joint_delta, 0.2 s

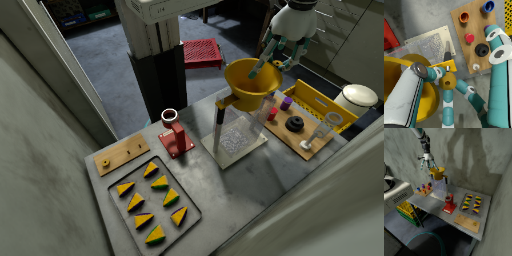R joints -13 26 108 0 46 -5, 558 119 343, 0 0 -100, 95 30 0, 24, tips 0 -20 146, 89 -29 145, 11 17 146, -12 16 145, -96 -31 143. Torso joints 878. Camera 817 -334 673, -50 30 -81, 54 84 -3

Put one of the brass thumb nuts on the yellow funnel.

R500505500500496500485t499507497i500500500m495493496r505497497l496499497
